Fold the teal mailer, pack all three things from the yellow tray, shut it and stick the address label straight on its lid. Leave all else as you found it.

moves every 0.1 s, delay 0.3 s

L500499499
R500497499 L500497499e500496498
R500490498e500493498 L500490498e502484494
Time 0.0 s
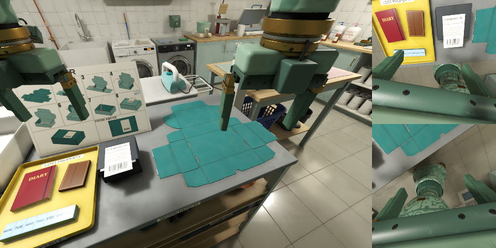C539 R528543303500600500600500503110e596500282 L427547314500600499600500504110e377512267 E498539

R500481497501500500500e499485496 L501481498501500500500e503473491
R500475497e498479494 L500474498e505467490
R500473498e498477494 L500473498e505468491
R500475500e498478494 L500475499e505470493
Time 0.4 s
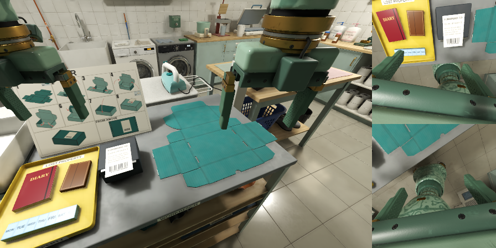C539 R528542304500600500600500503110e596501283 L427546315500600499600500504110e377511266 E498539

R500478501e498478495 L500478501e505473494
R500480500e499480495 L500480500e504475495
R500481500e499480495 L500481499e503477496
R500481500e499480496 L500480500e504476496
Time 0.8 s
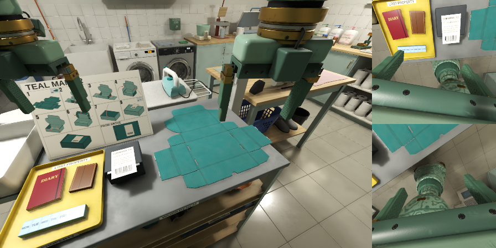C539 R528541308500600500600500503110e595500284 L427545319500600500600500504110e379505267 E498539

R500483500e499481497 L500482501e504476497
R500488501e499484498 L500488501e503481498
L500496501e501490499
R500499500499500500500 L499500500499500500500
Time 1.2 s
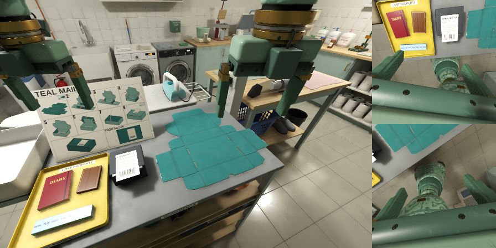C539 R528542312500600500600500503110e594500286 L427546323500600500600500504110e381504269 E498539

R500500500
hold
hold
L501499499 B500499501
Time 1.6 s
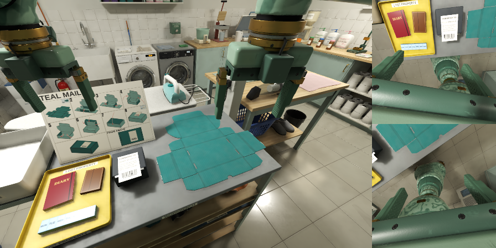C539 R528544313500600499600500503110e594501287 L427548324500600499600500504110e381504269 E498539

B502493504
B505483510
B508472516
B510462521
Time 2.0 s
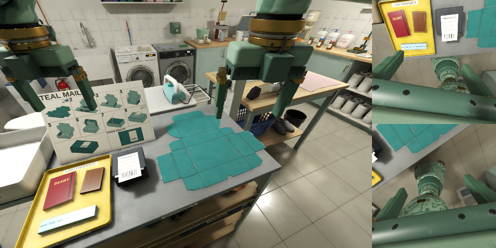C539 R528544313500600500600500503110e595501287 L427548324501600499600499504110e382504270 E498539

B513454526
B516447531
B518440535
B519436537
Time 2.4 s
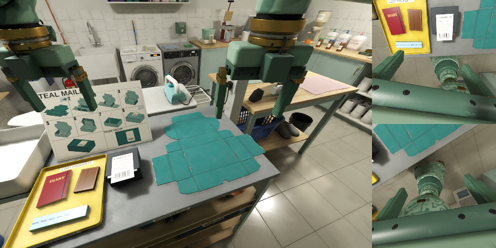C539 R528544313500600500600500503110e594501287 L427548324500600499600500504110e381504270 E498539

B520434538
B519435537
B519437536
B518440535
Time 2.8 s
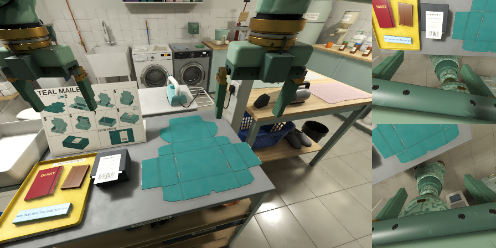C539 R528544313500600500600500503110e594501287 L427548324500600499600500504110e381504270 E498539

B516446531
B514452527
B511462522
B508472516
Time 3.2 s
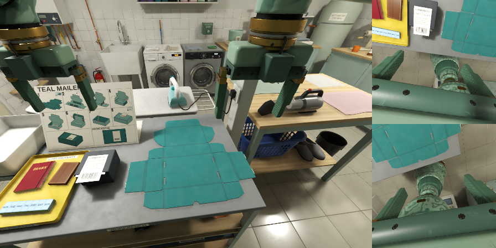C539 R528544313500600499600500503110e594501287 L427548324500600499600500504110e381504269 E498539

B505482510
hold
hold
hold
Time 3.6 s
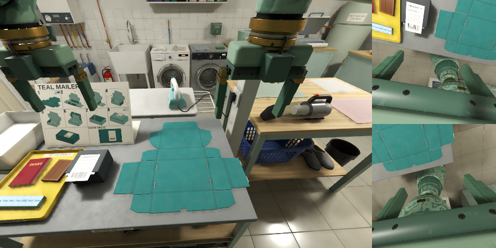C539 R528544313500600499600500503110e593501286 L427548324500600499600500504110e380504269 E498539

hold
hold
hold
hold
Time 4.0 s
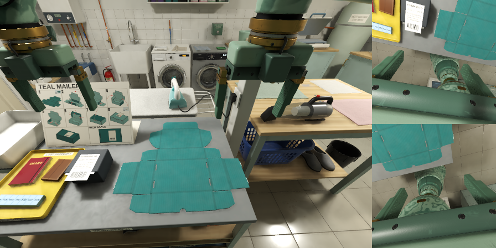C539 R528544313500600500600500503110e594501287 L427548324500600499600500504110e381504269 E498539

hold
E506509
E518530
E531552
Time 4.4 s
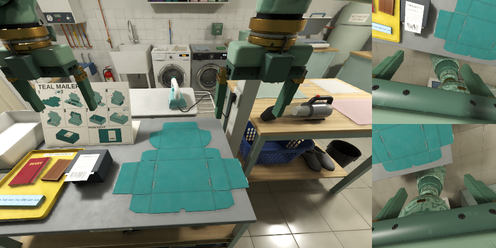C539 R528544313500600500600500503110e594501287 L427548324500600499600500504110e381504269 E498539

E536559
E527545
hold
hold
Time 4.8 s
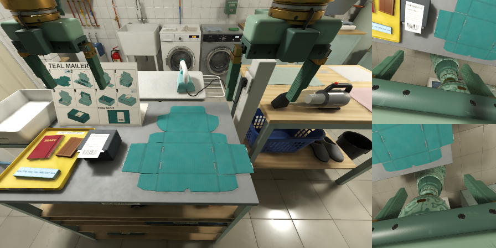C548 R536541312500600500600500493110e599498279 L437544333500600499600500494110e386501283 E503548

hold
hold
hold
hold
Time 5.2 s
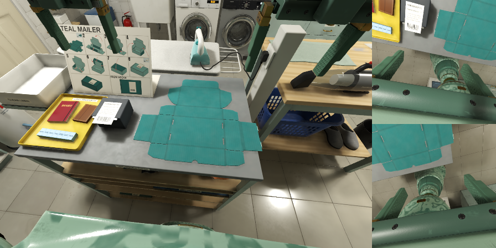C553 R540539311500600500599500488110e602496275 L442543337500600499599500489110e389499289 E506553

hold
R499500499
R497501499500501502500
R494501498499502504500e501501500
R490502497498504506500e501501500
R486503496497505508500e501503501
R481503495496507511500e502505502
R477502494495509513500e503506502
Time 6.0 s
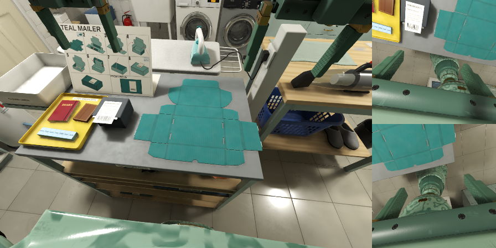C553 R538540310496600499599504486110e602497275 L442543337500600499599500489110e389499289 E506553

R474501492493511515500e504507502
R470499490490513518500e504508502
R466495489488516520500e505510502
R463490489485519521500e505510502
